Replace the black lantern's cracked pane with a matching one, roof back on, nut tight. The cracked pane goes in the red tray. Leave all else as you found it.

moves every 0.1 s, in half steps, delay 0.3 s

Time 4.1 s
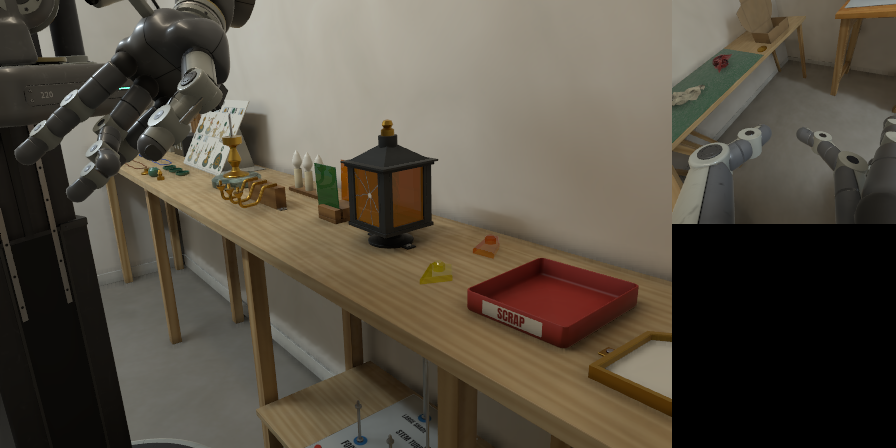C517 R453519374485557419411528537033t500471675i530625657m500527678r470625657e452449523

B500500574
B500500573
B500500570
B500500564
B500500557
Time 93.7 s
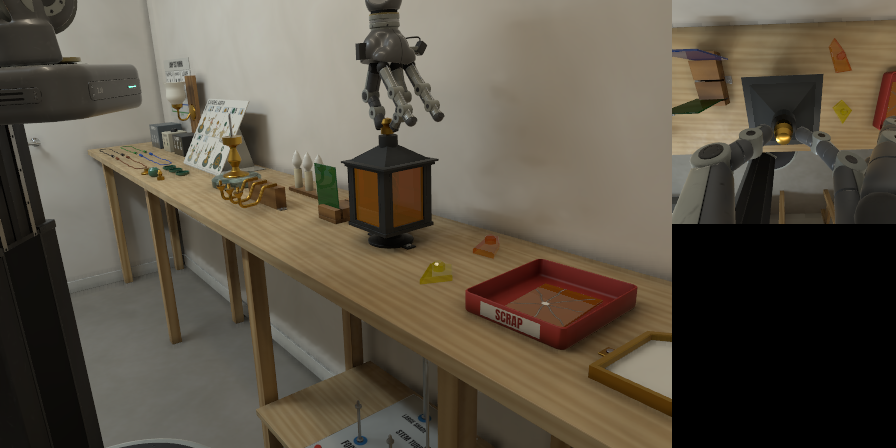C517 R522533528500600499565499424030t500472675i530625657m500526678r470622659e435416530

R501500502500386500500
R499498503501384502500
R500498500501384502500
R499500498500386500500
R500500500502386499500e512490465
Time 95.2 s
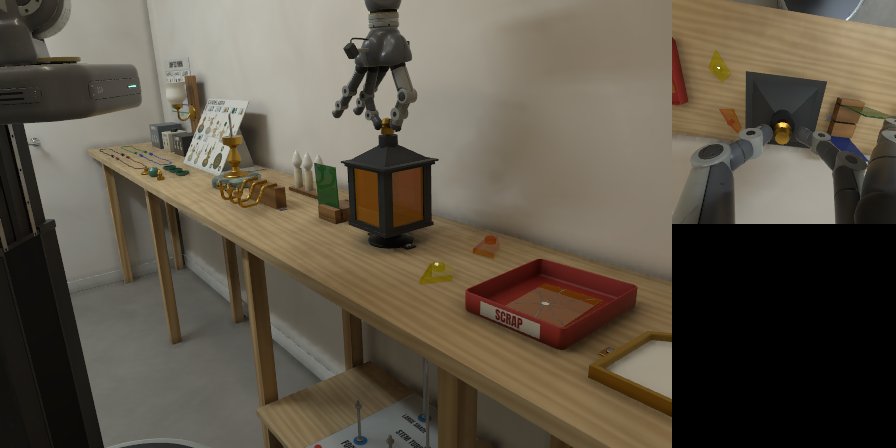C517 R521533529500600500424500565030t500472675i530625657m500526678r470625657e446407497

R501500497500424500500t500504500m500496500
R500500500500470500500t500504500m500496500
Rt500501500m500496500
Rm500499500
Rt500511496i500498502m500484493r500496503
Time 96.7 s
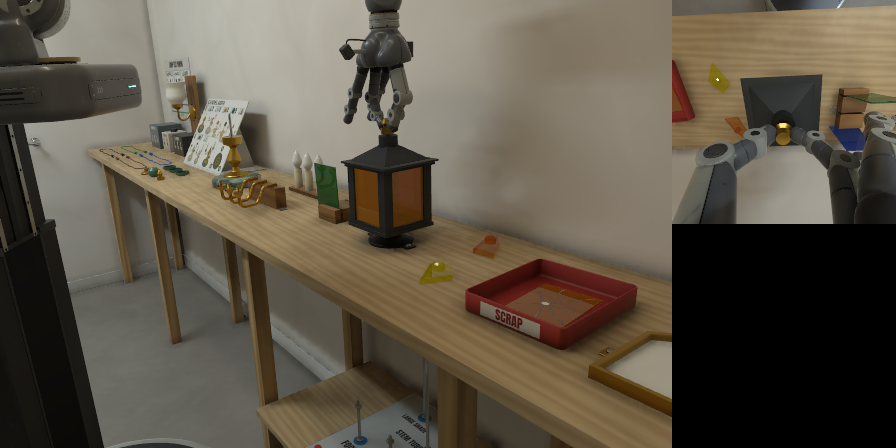C517 R522533528500600500474500596016t500478675i530606671m500517676r470606670e445407502

R500498500499610498500
R500498500499612498500i500495502
R502498499500614500500
R502498499500616500500
R500498500500616500500i500498501r500499501e486514545
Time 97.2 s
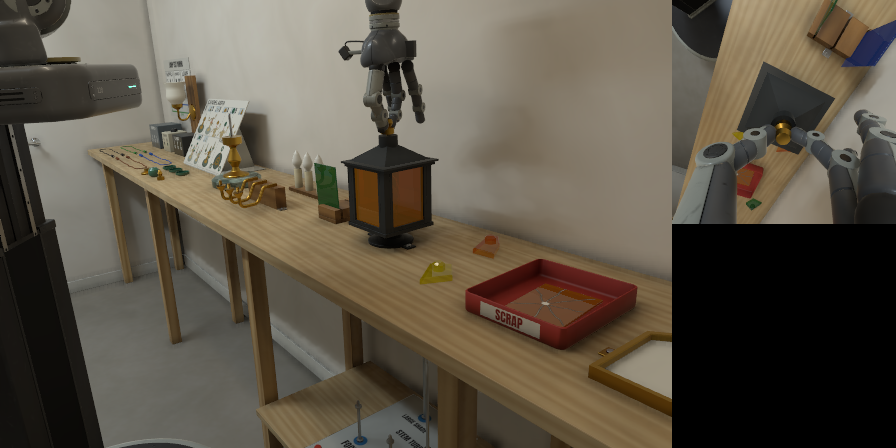C517 R522533528500600500572500569016t500478675i530598675m500517677r470596676e441409513

R500498500500616500500
R500498500500616500500
R500498500500614500500
R499498498500616500500
R499498498498616501500e483530548
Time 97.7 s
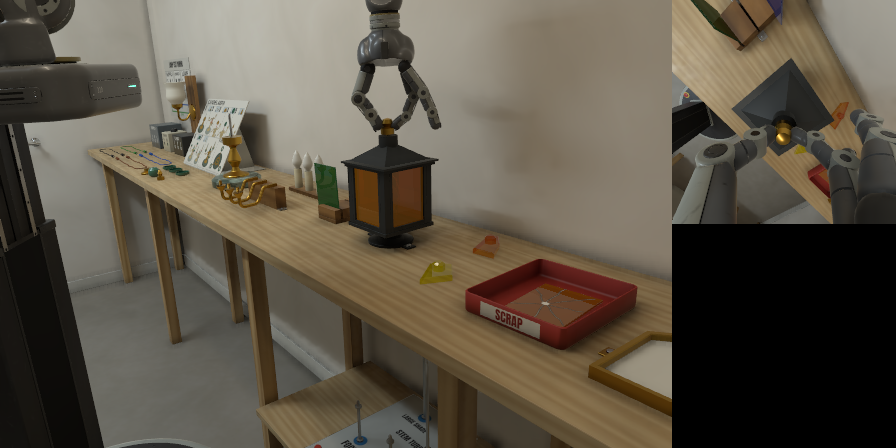C517 R522533528500600500594500465016t500478675i530595676m500517677r470595677e437413524

R497498499498614501500
R498498501500616500500
R497498499500616500500
R497498499500616500500
R498498501500614500500e486544545
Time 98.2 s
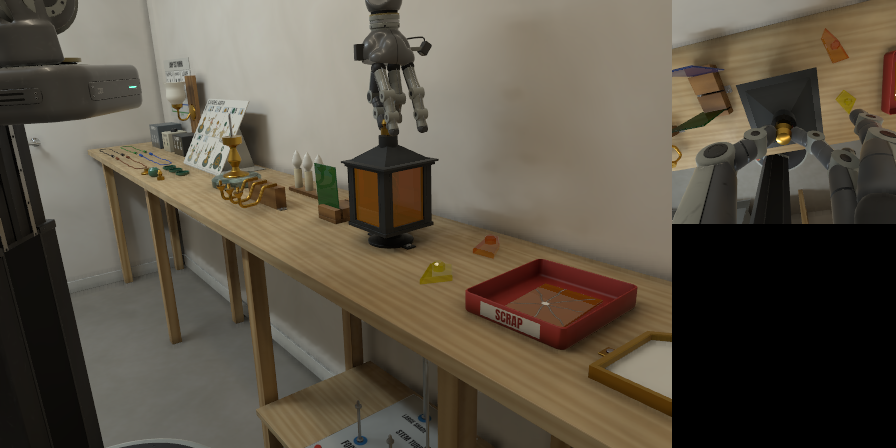C517 R522533528500600500508500400016t500479675i530595677m500518677r470595677e433420536

R498498501500612500500
R498498501500610500500
R498498501500610500500
R498498501500610500500t500519492m500472487
R498498501500610500500t500507498m500490497
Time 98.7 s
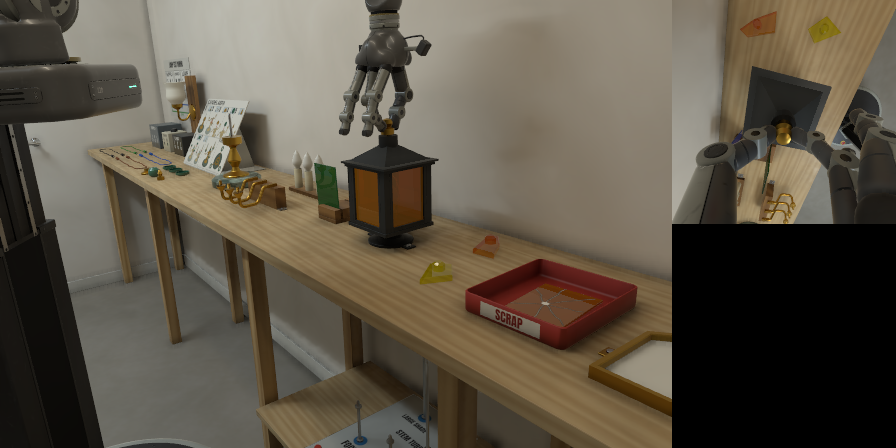C517 R522533528500600500415500447016t500479675i530595677m500518677r470595677e430432547

R499498503500606500500t500499500m500501500
R499498503500568500500t500498500m500502500
hold
R499500498500502500500
hold
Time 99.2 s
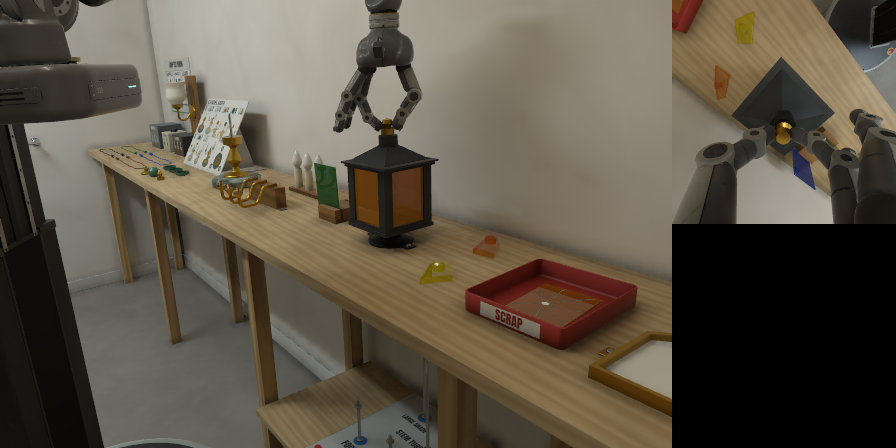C517 R521533529500600500407500537021t500476676i530594677m500520677r470595677e428444554

R499500498500494500500t500499499m500502500
R499500498500456500500t500498499e500484494
R499500498500414500500m500502500
R499500498500394500500
R501498497500390500500i500506497m500502500r500505497
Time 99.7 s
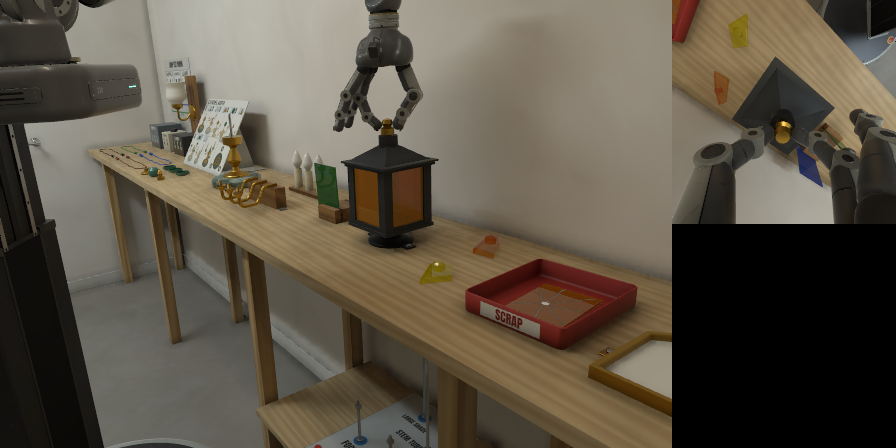C517 R521533529500600500403500524024t500474675i530594677m500521677r470595677e428442553

R501498497500388500500t500499501i500517491m500503501r500516491
R499498498500388500500i500522486r500517490
R499498498500388500500t500499501i500516489m500502500r500518489e507460469
R500500500502388499500i500513490m500502500r500515489
R502500499502386499500r500511491
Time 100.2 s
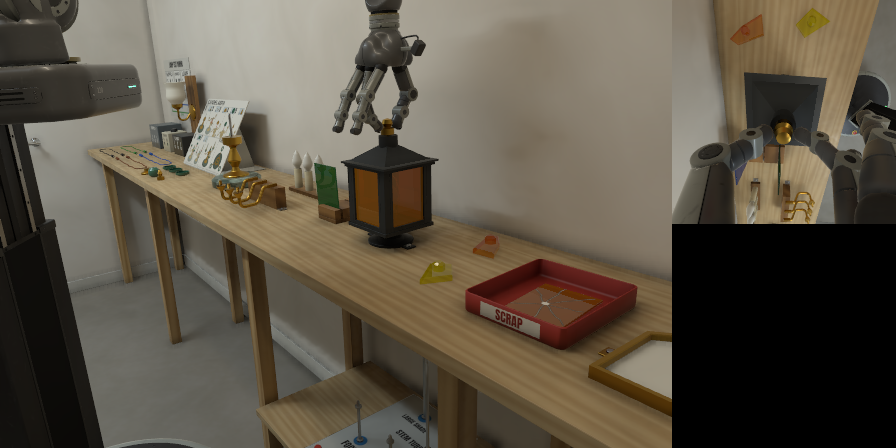C517 R521533528499600500431500427029t500473675i530610669m500524678r470608670e431429544

R502498499500384500500i500506495
R502498499500386500500r500503497
R501500502500386500500i500502498
R501500502500384500500e512474461
R500498500500384500500
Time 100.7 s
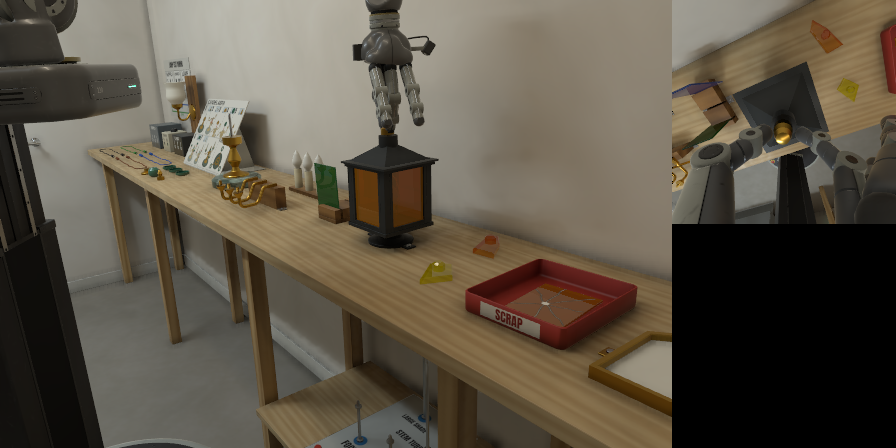C517 R522533528500600500534500406031t500472676i530623658m500526678r470624658e435418533

R500498500500386500500i500501500
R500500500501386502500
R500500500501386502500e515486462
R501498502500386500500
R498500501500384500500
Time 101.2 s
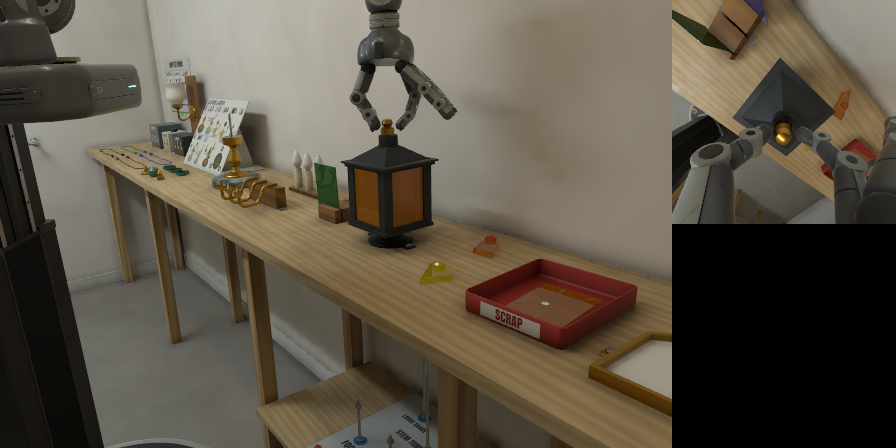C517 R522533528500600500600500490031t500472676i530626656m500526678r470624657e439412521

R498500501500384500500
R499498498500386500500
R499500498501390502500e512496467
R500500500501392502500
R498500501500390500500
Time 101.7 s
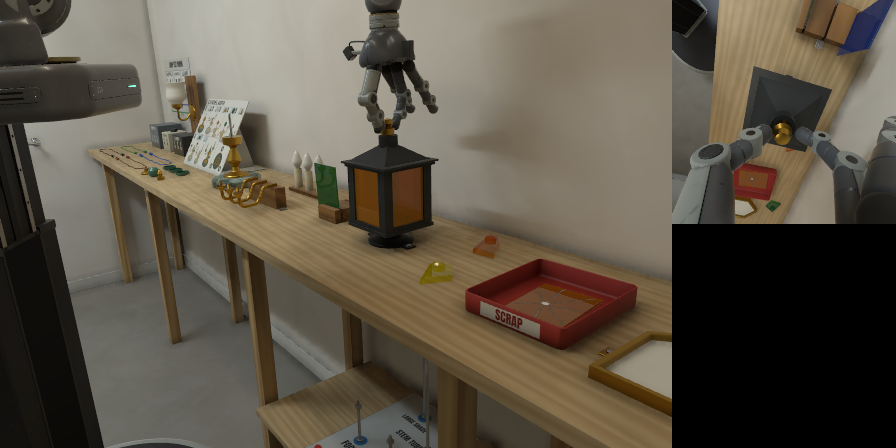C517 R522533528500600500552500586031t500472676i530625657m500526678r470624657e442408510

R500498500500390500500
R497500499500392500500
R497502499500392500500
R499500498500390500500e511502469
R499500498501390502500t500504500m500495500
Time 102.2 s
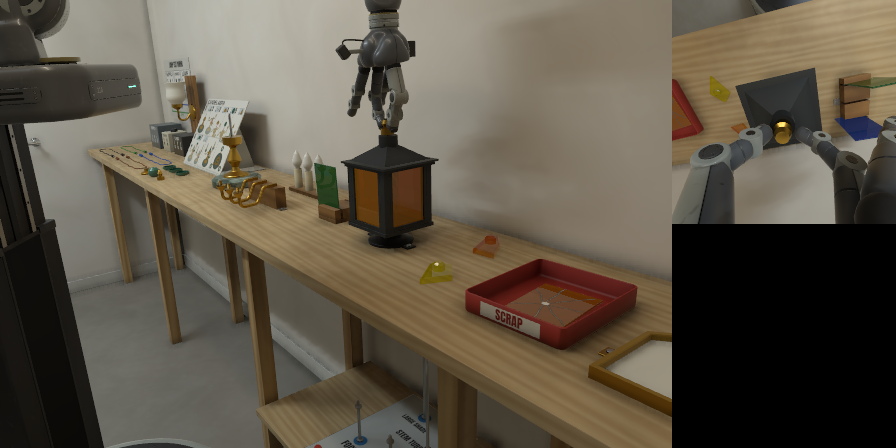C517 R521533528500600500450500587031t500472676i530625657m500526678r470624657e446407500

R500500500501392502500m500490500
R502500499500402500500t500504500m500495500
R499500498500442500500t500504500m500495500
Rt500504500m500500499
Rt500505498i500499501m500490496r500499501
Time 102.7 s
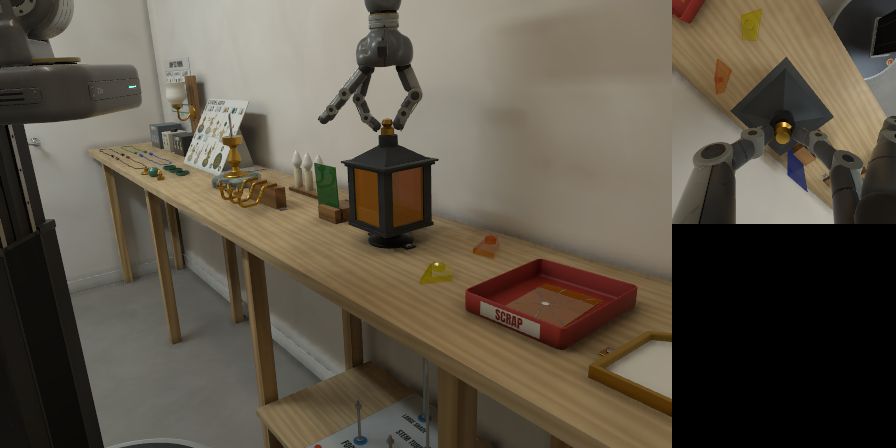C517 R521533528500600500400500502022t500475676i530625657m500520678r470624657e449408491

R500500500t500515494i500496503m500475489r500494505
R500500500500510500500t500524489i500492506m500463481r500493506
R500498500500552500500t500526488i500493506m500462479r500492506
R501498502500592500500i500492506r500492506e487494531
R501498502500608500500i500492506r500492506
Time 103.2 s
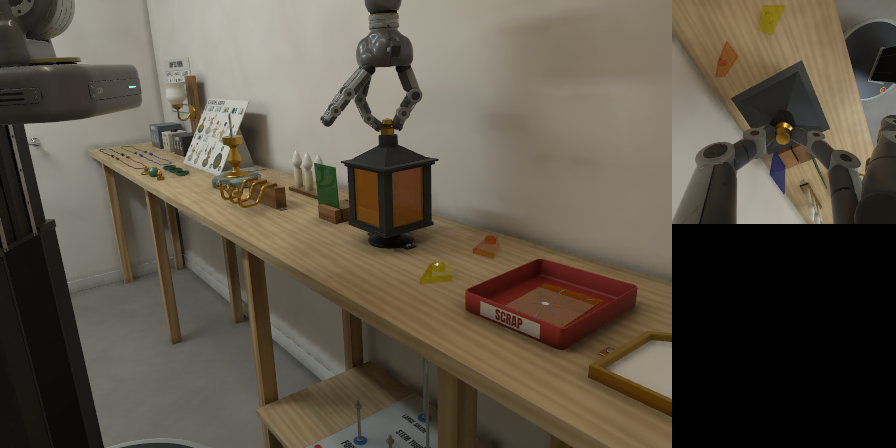C517 R521533528500600500400500497017t500477675i530620661m500518677r470620661e449408491

R501498502499612498500i500492506r500492505
R501498502499610498500i500492505r500492505
R500498500499610498500i500493504r500492505
R500498500500610500500i500497502m500463480r500492505e485500538
R500498500500610500500i500495503r500492504
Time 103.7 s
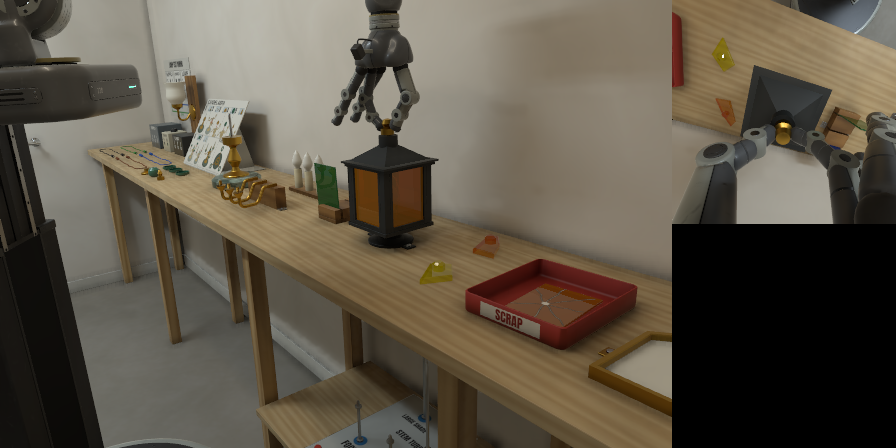C517 R522533528500600500443500582016t500478675i530609670m500517677r470608669e446408499

R500498500500610500500
R500498500500610500500i500498501r500495502
R500498500498610501500i500499500r500496502
R500498500498612501500
R500498500499616498500i500498501e484510545
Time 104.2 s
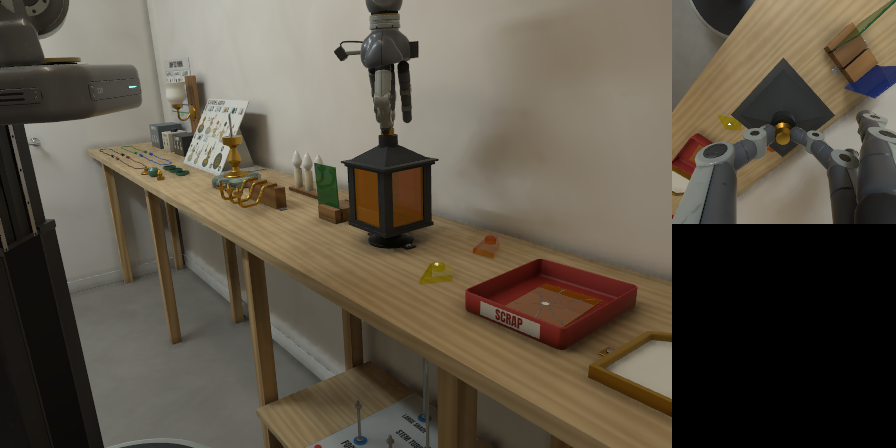C517 R522534528500600501545499589016t500478675i530601674m500517677r470597675e443408509

R500498500499616498500i500497501
R500498500498614501500
R500498500501616502500i500497501
R500498500500616500500i500496501e484520545
R498498501500614500500
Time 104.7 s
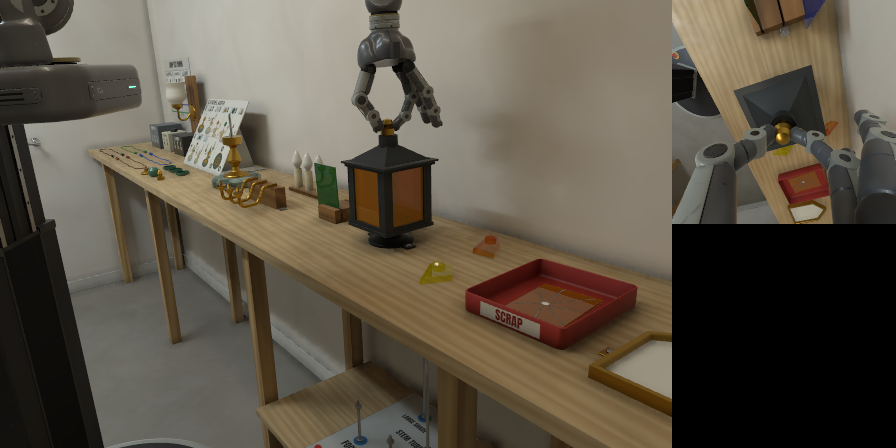C517 R522534528500600500600500500016t500478675i530598675m500517677r470594677e439411520

R498498501500616500500
R498498501500616500500
R498498501500616500500e487532546
R498498501501614502500
R498498501501614502500
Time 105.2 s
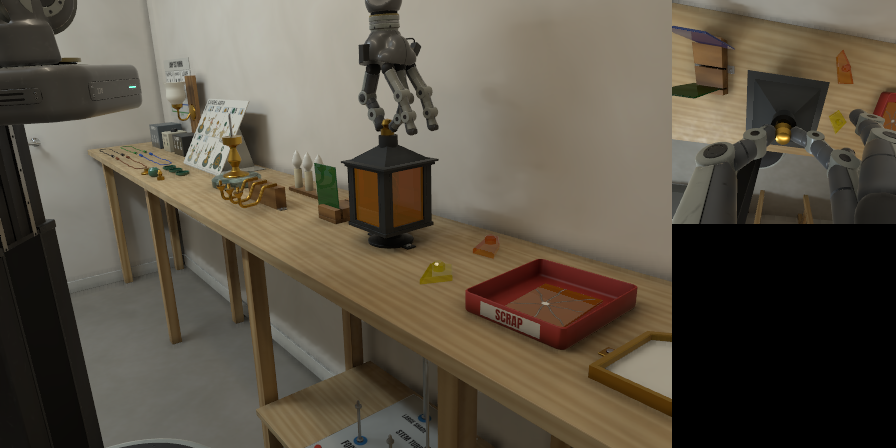C517 R522534528501600500543500410016t500478675i530594676m500517677r470594677e435417532

R498498501500616500500
R498498501500616500500e489544541
R498498501500612500500
R498498501500610500500
R498498501500610500500
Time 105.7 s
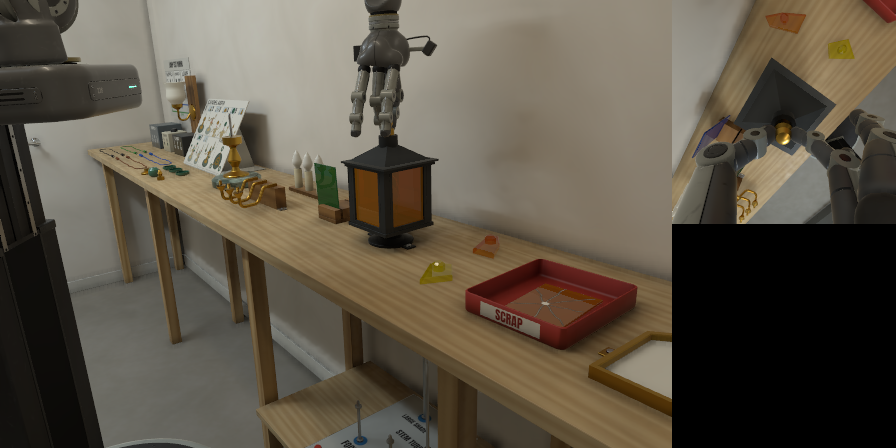C517 R521534528500600500437500422016t500478675i530594676m500517677r470594677e431428544

R501498502500610500500t500515494m500478491
R501498502500610500500t500501500m500498500e491554530
R498498501499592498500t500499500m500501500
R498500501499548498500t500498500m500502500
R500500500t500499499
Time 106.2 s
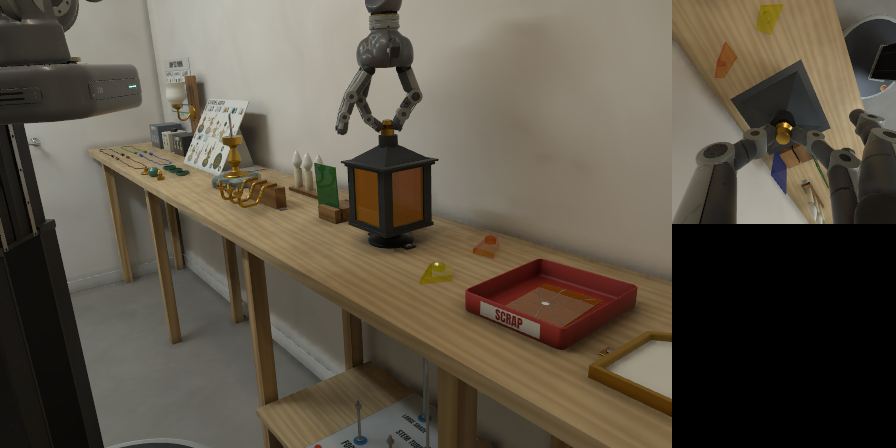C517 R521534528500600500402500518018t500477675i530594676m500518678r470594677e429442553

hold
Ri500504498m500502499r500504498
Rm500502500
R499500498
R498500496
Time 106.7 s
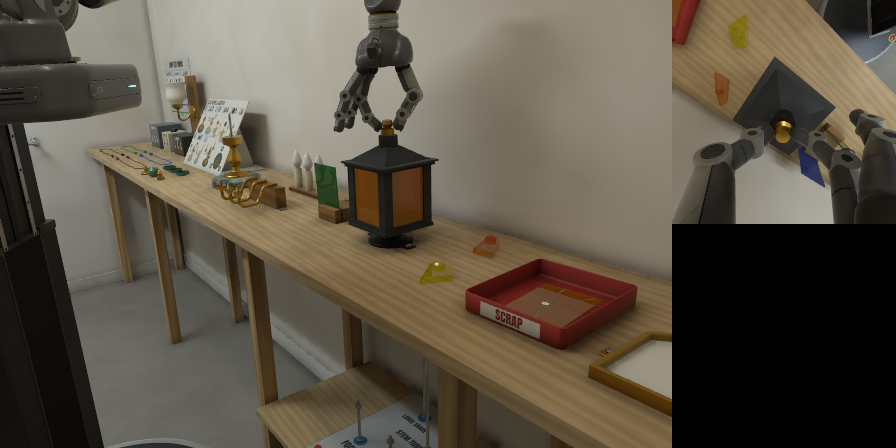C517 R521533529500600500407500538023t500474675i530595676m500521677r470595676e428445554

hold
hold
R499500498500452500500t500497500m500502500
R501500497500406500500
R501498497501390502500i500504499m500502500r500504498
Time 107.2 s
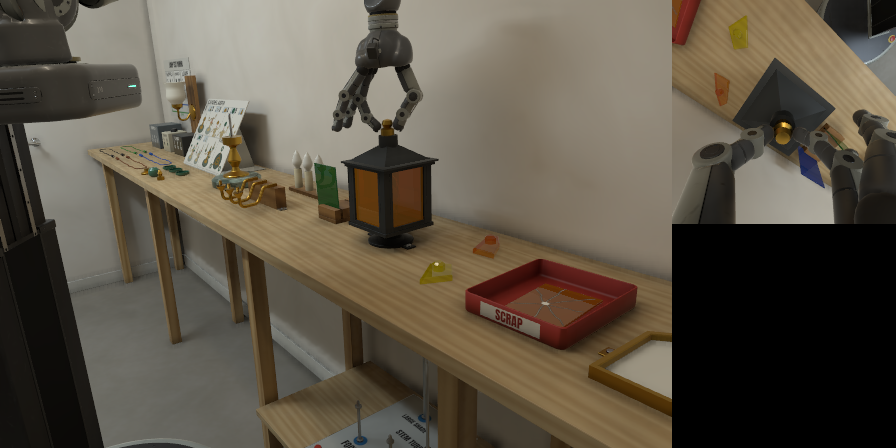C517 R521534528500600500407500538024t500474675i530598674m500522678r470598675e428445554

R499498498500390500500t500500501i500515492m500502500r500514492
R500500500500390500500i500518489m500502500r500519488e508456471
R500500500500390500500t500500501i500518488r500518488
R501498497500388500500i500512491r500512491
R501498497500386500500i500507494r500508494
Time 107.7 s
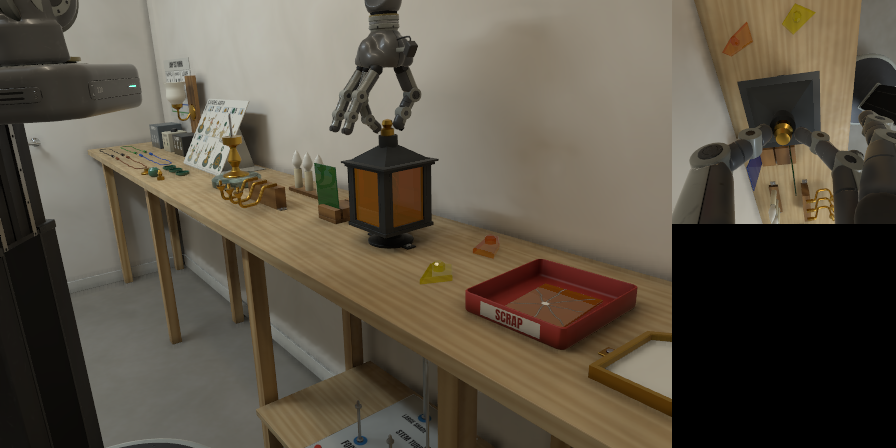C517 R521534528500600500418500442029t500472676i530610668m500525678r470610668e430431546

R502498499500386500500i500504497
R500498500500386500500i500503498e513468462
R500500500500384500500r500501499
R500500500500384500500
R500498500501386502500
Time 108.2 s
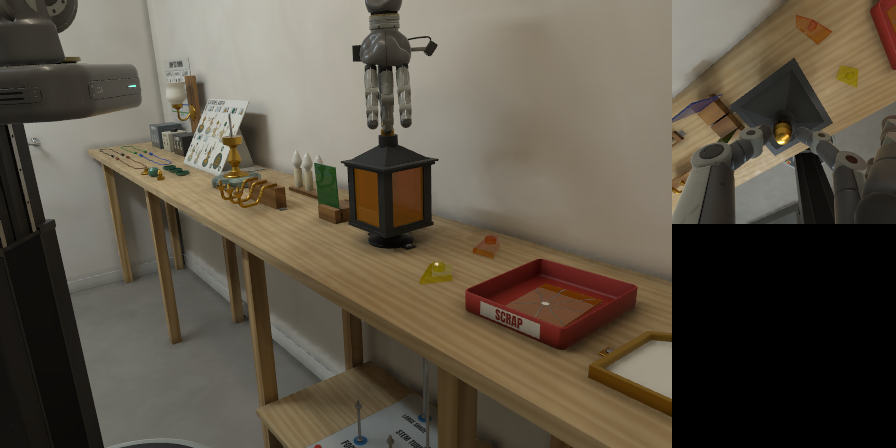C517 R522534528500600500515500401031t500472676i530625657m500526678r470624657e434420536

R500498500501386502500i500501499
R501500502500384500500
R501500502500384500500e513484462
R500500500501386502500i500502498
R500498500500386500500
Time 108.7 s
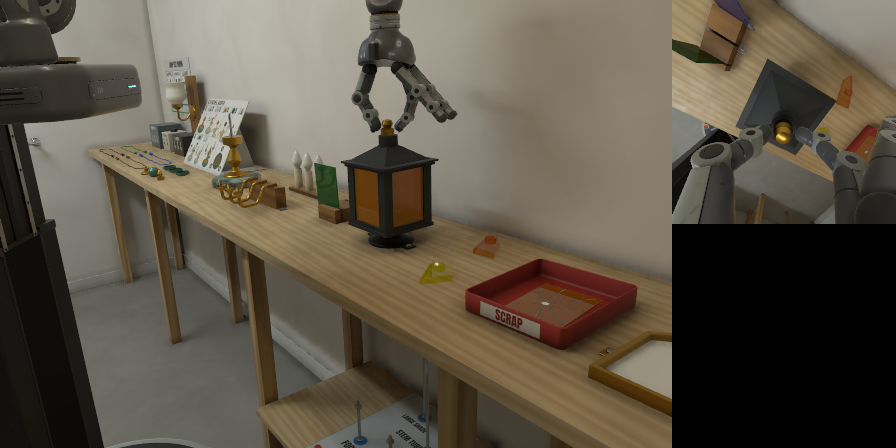C517 R522534528500600500596500471031t500472676i530623658m500526678r470625657e438412523

R500498500500386500500
R498500501500386500500e514490464
R498500501501388502500
R498500501501390502500
R499500498500390500500
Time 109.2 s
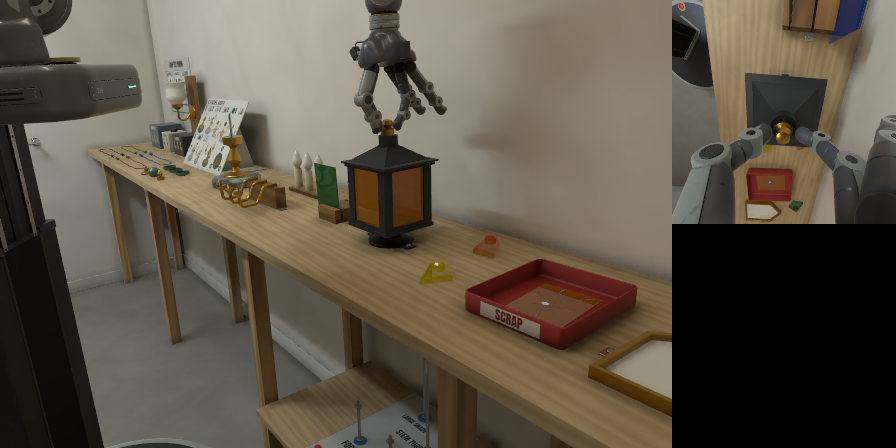C517 R522534528500600500568500573031t500472676i530623659m500526678r470625657e442409512

R499500498500390500500e509496468
R500500500500390500500
R498500501500390500500
R499500498500392500500
R499500498501392502500
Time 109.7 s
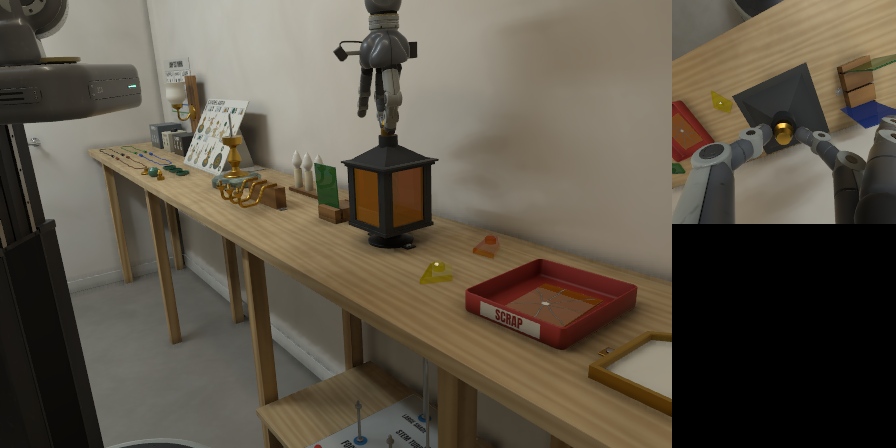C517 R522534528500600500468500595031t500472676i530623659m500526678r470625657e445408502

R499500498501390502500t500506500i500502498m500496501
R499500498500390500500e509502470
R499500498500404500500t500506500m500495500
R500500500500446500500t500503500m500494500
Rt500505498i500502498m500493498r500499501
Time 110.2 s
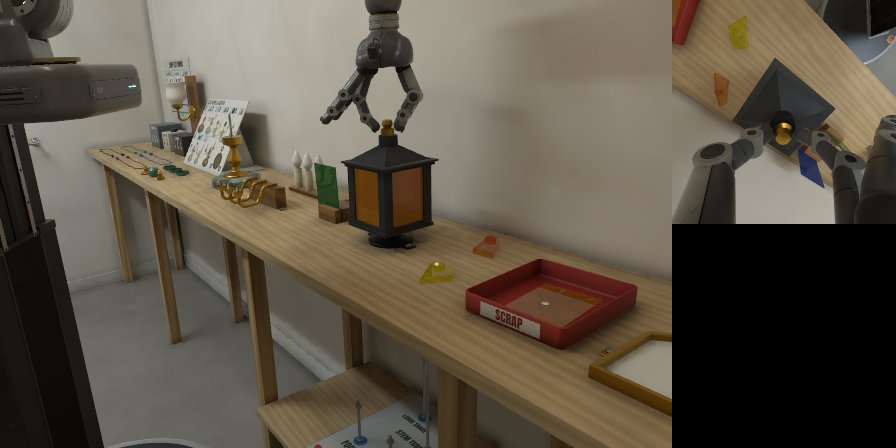C517 R521534528500600500402500518025t500475676i530622659m500523679r470625657e448408492

R499500503t500513495i500499501m500481492r500495504
Rt500521491i500496504m500470485r500493506
R499500503500514500500t500522491i500493506m500469485r500493506
R499498503500556500500t500523490i500492506m500468484r500492506
R499498503500596500500t500523490i500492506m500467484r500492506
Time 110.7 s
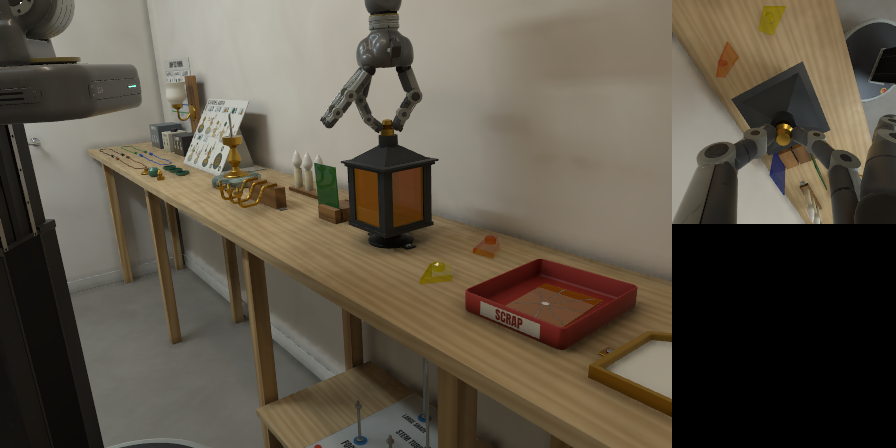C517 R522534528500600500400500494017t500478676i530620661m500519678r470621660e449408490

R499498503500610500500i500493505r500492506e486494536
R499498503502612499500i500494504r500492505
R502498504500612500500m500468484r500492505
R502498504500612500500
R503498503499610498500t500522490i500497502r500494503
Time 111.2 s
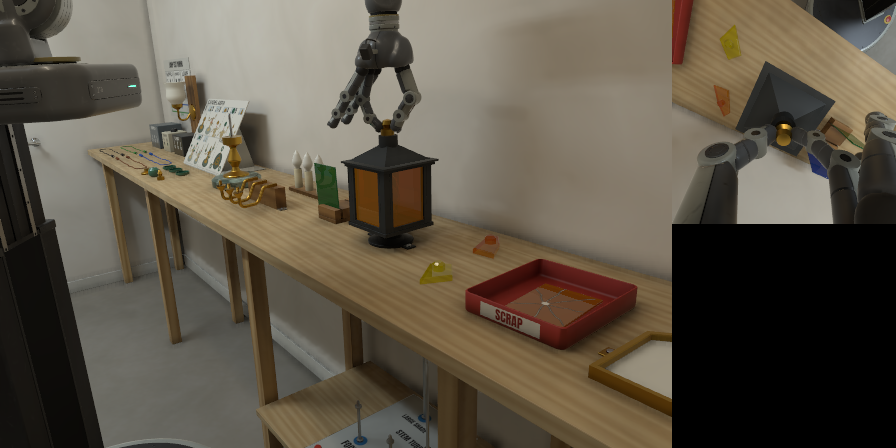C517 R521534528500600500428500569016t500479676i530609670m500518677r470609669e447407497

R503498501499610498500e484504541
R503498501500610500500
R504498500500610500500r500496502
R504498498500612500500
R504498498499614498500
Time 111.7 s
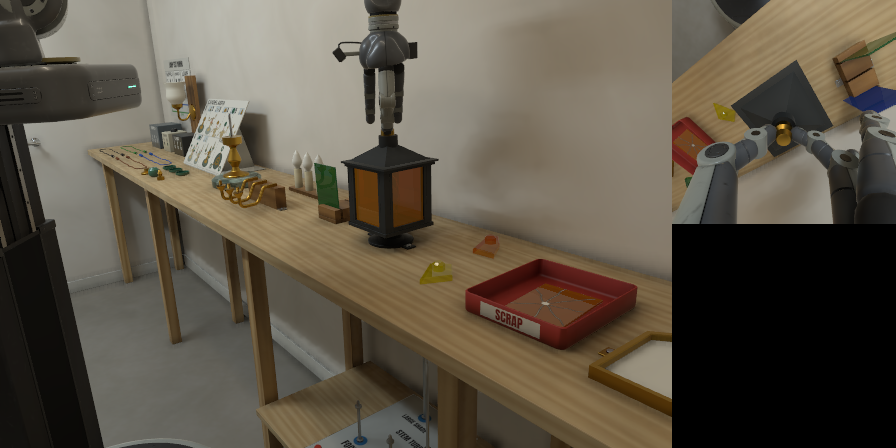C517 R521534528500600500526500597016t500479675i530605672m500518677r470600674e443408507

R504498498499616498500i500501499r500497501e485510547
R503498497500616500500
R503498497500616500500i500500499
R502498495500616500500i500497501r500499500
R500498496498616501500i500495502
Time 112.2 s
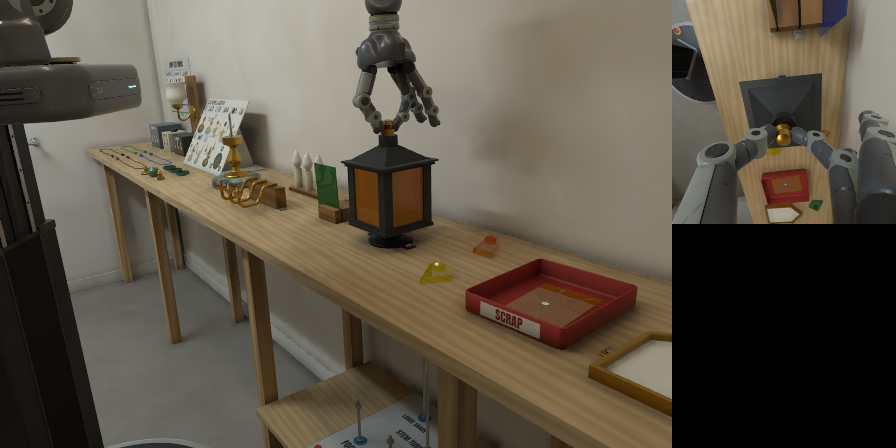C517 R522534528500600500598500520016t500479675i530605672m500518677r470595676e440411518

R500498496498616501500i500494503e483524548
R498498494499616498500i500494503
R498498494499616498500i500494502
R498498494500616500500
R497498497501614502500
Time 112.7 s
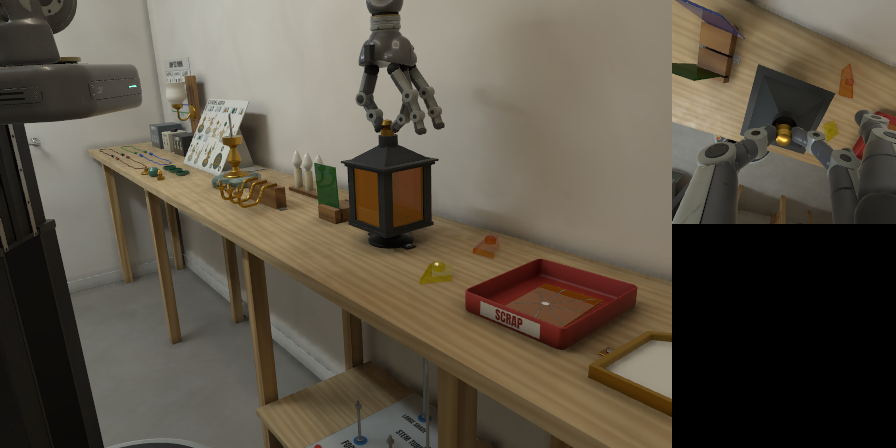C517 R522534528500600500560500420016t500479675i530598675m500518677r470594676e436416530

R497498497499614503500e486540545
R495498498498616501500
R495498498500614500500
R496498500500612500500
R496498500500610500500
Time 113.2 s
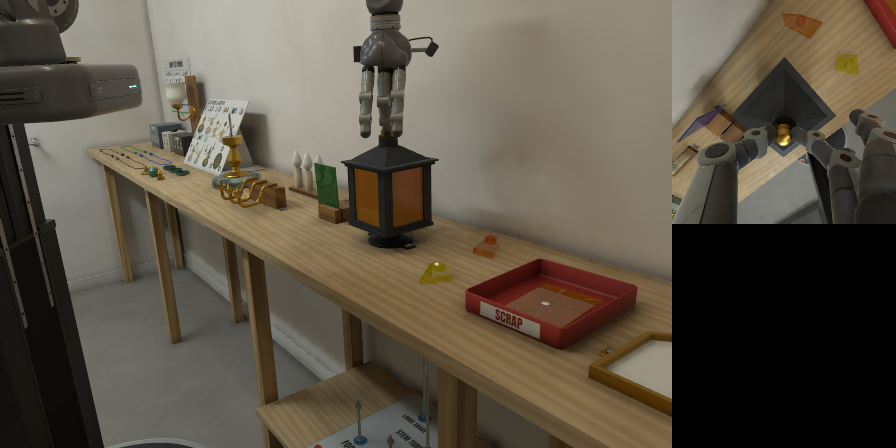C517 R522534528500600500454500411016t500479675i530594676m500518677r470594676e432426542

R496498502500610500500e488550535
R496498502500610500500t500512496m500483494
R499498503500610500500t500501500m500499500
R499498503500588500500t500499500m500501500
R498500501500544500500t500497500m500502500
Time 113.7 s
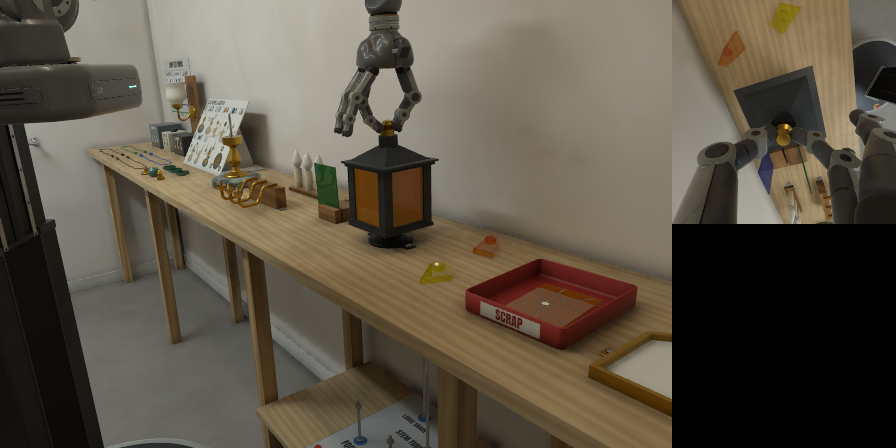C517 R522534528500600500400500498017t500478676i530594676m500519678r470594676e429439551

Rt500498499m500502499
Ri500502499m500502499r500502499
R499500498i500504498m500502500r500504498
R500500500500478500500t500497500i500511495m500504501r500511495
R499500498500434500500i500518490m500504501r500519489
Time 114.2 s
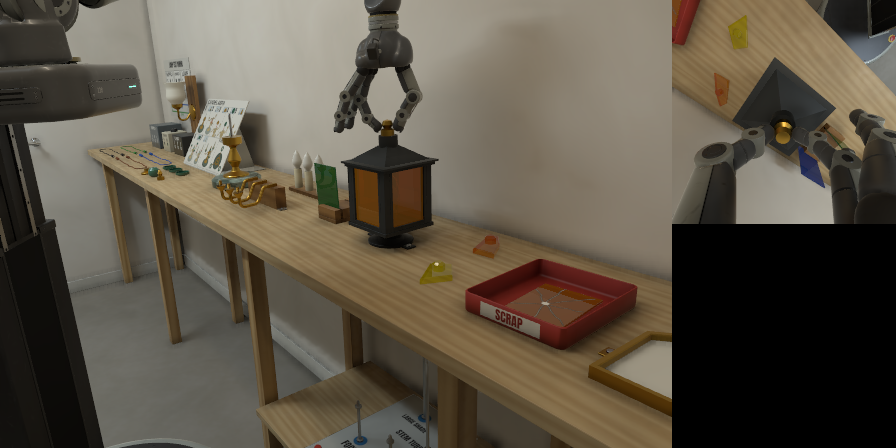C517 R521534528500600500407500538024t500474676i530594676m500521677r470595676e428444554

R498500496500402500500t500504500i500526483m500496500r500525483
R501498497500392500500t500505500m500495500r500519486e508454473
R502498499500404500500
R500500500500446500500t500499500m500496500
Rt500506498i500499501m500490497r500499501
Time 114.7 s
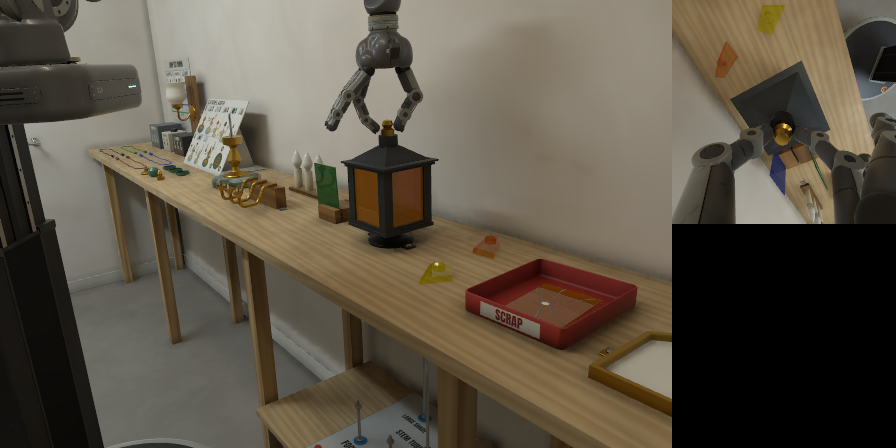C517 R521534528500600500404500473023t500475676i530621660m500521678r470621660e429436549

Rt500517494i500493506m500475489r500494505
Rt500527488m500464480r500493506
Ri500492506m500464480r500492506
R500498500t500527488i500492506m500463480r500492506
R500498500500534500500i500492506r500492506
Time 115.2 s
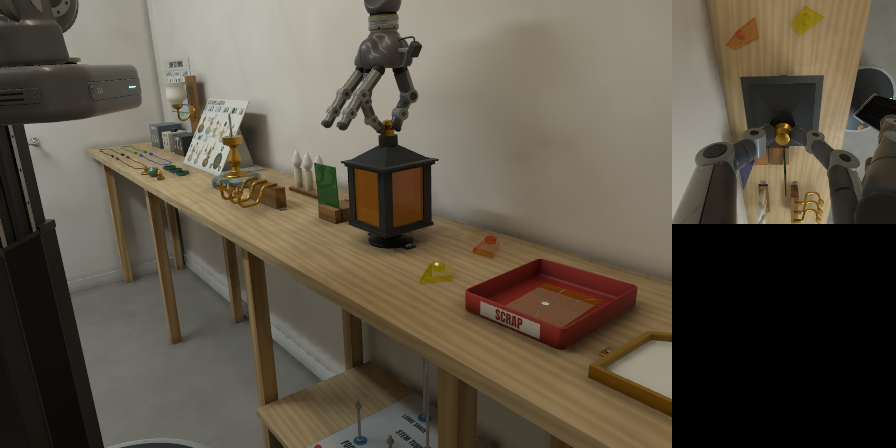C517 R521534528500600500413500451017t500477675i530619662m500518677r470619661e430433547

R498498501500580500500i500492505r500492505
R498498501500604500500i500492505r500492505
R500498500499610498500i500492505r500492505
R499498498499586498500i500492505r500492505e493546525
R499498503502542499500i500493503r500492504
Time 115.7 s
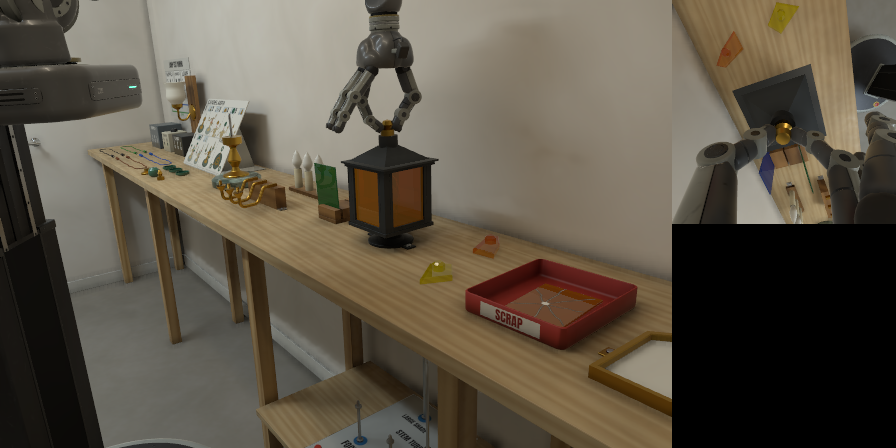C517 R521534528499600500400499499016t500478675i530607670m500517677r470607670e429439551

hold
Ri500497501r500496502
Ri500497501r500497501
Rt500513495i500499501m500480492r500499500
Rt500501500i500501500m500499500r500501499
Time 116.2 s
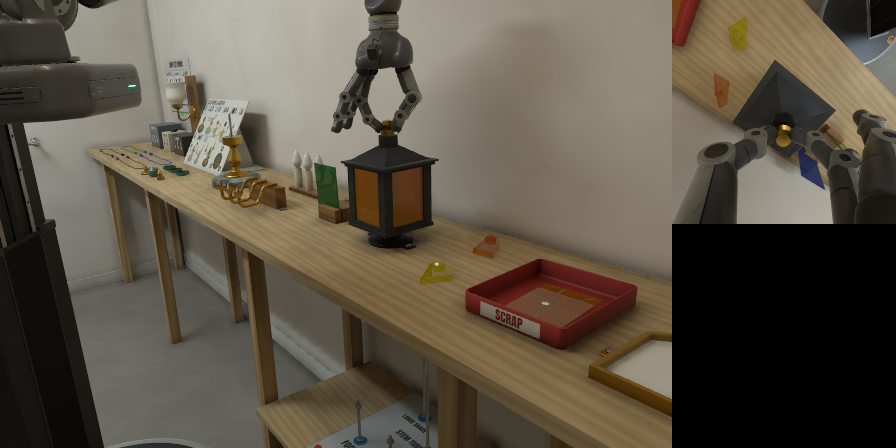C517 R521534527500600500407500538016t500479675i530596675m500518677r470595676e428445554

Rt500499500m500501500
Rt500498500m500502500
Rt500498499m500501499r500501500
hold
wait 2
R499500498500474500500t500497500i500511494m500504500r500511494
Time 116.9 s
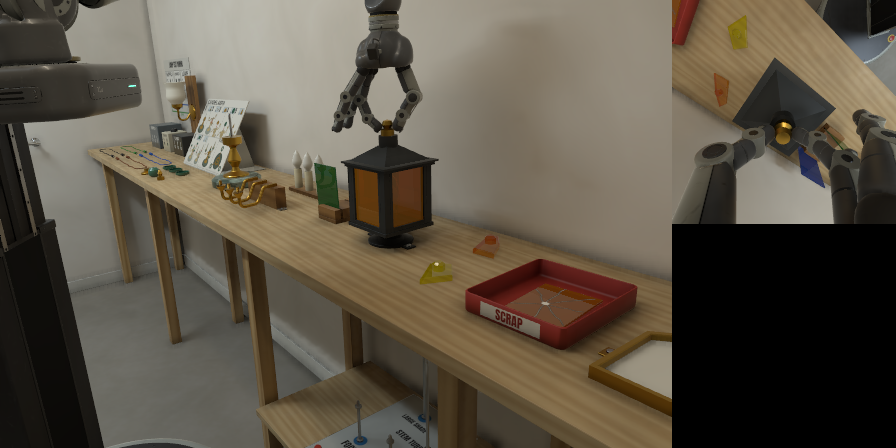C517 R521534528500600500407500538022t500475675i530598675m500520677r470598675e428445554

R499500498500430500500t500496501i500517490m500505501r500517490
R501498497500400500500t500503501i500524483m500498501r500524483
R501498497500390500500t500505501m500497501
R499498498500408500500m500496500r500510492
R500498500500452500500t500502500m500495500
